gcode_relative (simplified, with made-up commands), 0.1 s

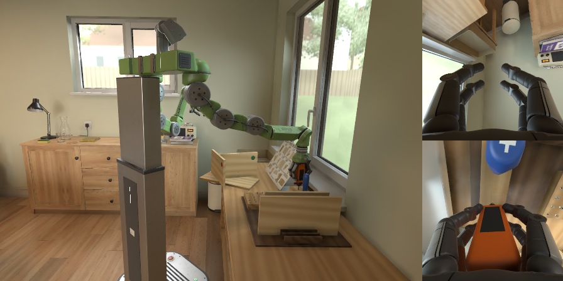R 597 -498 882, 0 -1 -100, -81 59 0, 32, tips 19 -23 145, 18 25 146, -18 26 146, -18 -25 146. L 627 348 1182, 75 16 -64, -20 98 0, 30, tips 18 23 146, 18 -23 147, -18 -23 147, -18 23 147. Base. Camera -684 -1067 1362, 69 69 -20, 71 -70 1

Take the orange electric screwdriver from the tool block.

T1 G91 G1 X0.0 Y0.0 Z0.0 A0.0 B0.0 C0.0 S17.0
T2 G91 G1 X0.0 Y0.0 Z0.0 A0.0 B0.0 C0.0 S30.3
